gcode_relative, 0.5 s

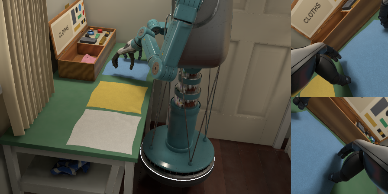R 344 -155 746, 2 0 -100, 100 -2 2, 64, tips 15 8 124, 21 86 125, 4 86 125. L 359 38 775, 2 1 -100, -100 3 -2, 64, tips 15 -7 124, 21 -86 125, 4 -86 126. Base. Camera 88 1511 1493, 8 -85 -52, -99 -14 7

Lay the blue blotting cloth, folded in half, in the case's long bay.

T1 G91 G1 X-0.7 Y-0.6 Z-5.5 A-0.2 B0.5 C0.0 S63.8
T2 G91 G1 X-5.3 Y-2.8 Z-30.3 A0.0 B0.0 C0.0 S63.4
